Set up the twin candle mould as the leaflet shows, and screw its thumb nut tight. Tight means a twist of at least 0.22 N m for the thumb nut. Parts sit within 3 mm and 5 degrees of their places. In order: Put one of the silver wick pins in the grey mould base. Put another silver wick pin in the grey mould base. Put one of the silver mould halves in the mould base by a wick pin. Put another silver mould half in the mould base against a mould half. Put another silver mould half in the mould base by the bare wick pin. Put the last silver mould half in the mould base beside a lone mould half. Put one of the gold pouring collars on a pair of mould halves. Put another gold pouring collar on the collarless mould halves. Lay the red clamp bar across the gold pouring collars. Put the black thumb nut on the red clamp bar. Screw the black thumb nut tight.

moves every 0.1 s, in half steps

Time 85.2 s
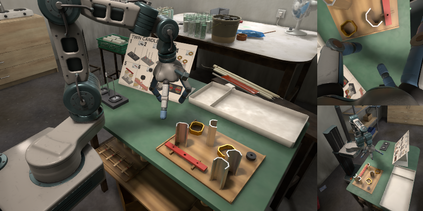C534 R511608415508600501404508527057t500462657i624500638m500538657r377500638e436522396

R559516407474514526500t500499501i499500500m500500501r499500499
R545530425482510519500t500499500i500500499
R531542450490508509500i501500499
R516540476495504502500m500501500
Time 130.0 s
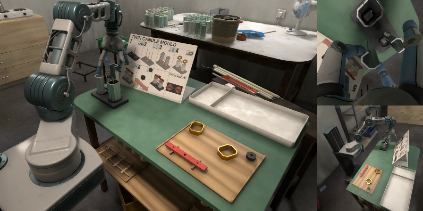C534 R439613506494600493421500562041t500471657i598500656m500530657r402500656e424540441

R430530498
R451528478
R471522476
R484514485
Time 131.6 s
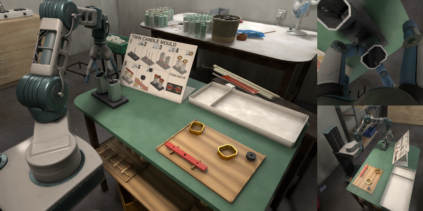C534 R426623502494600494421499561040t500471657i598500656m500530657r402500656e416538438

R500510500
R500506500
hold
hold
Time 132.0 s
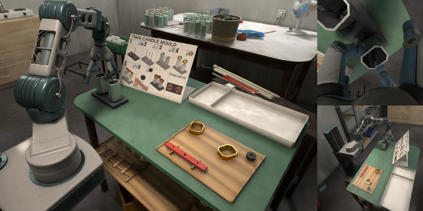C534 R425624502494600494421499561040t500471657i598500656m500530657r402500656e415539439

R500502500t500508497m500485494
Rt500501499m500497499
Rt500498500m500502500
Rt500497500m500504500
Rt500494500i505500498m500506500r495500498
Rt500494500i514500492m500506500r485500491
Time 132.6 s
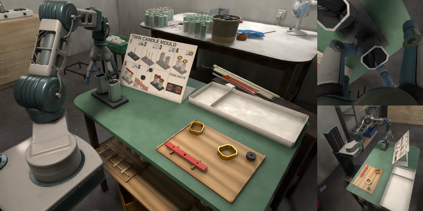C534 R425625502494600494421499561049t500467657i599500656m500534657r401500656e415539439

Ri515500491m500504500r481500488
Ri518500487m500501500r483500488
Ri514500489r487500490
Ri510500491r492500493
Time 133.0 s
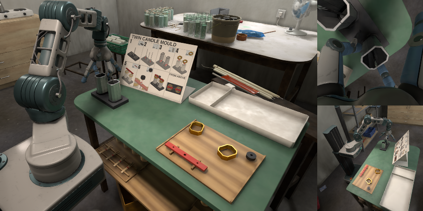C534 R425625502494600494421499561056t500462657i618500643m500537657r382500643e415539439

Ri506500495r495500495
hold
Rr498500499
R501498498
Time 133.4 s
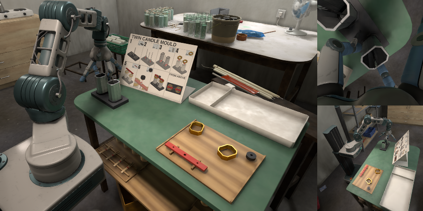C534 R425625502494600494421499561056t500462657i624500638m500537657r377500638e415539439

R503482497
R508464497t500496500m500505500
R532454489503506499500t500489500m500512500
R559454476505514498500m500511500
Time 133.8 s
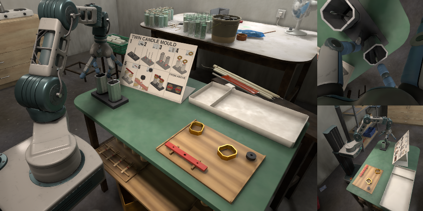C534 R428618501494600495422499562065t500458657i624500638m500542657r376500638e416537436

R585462465515526495500
R601474458525532493500
R605482453532536491500
R604486455536540491500
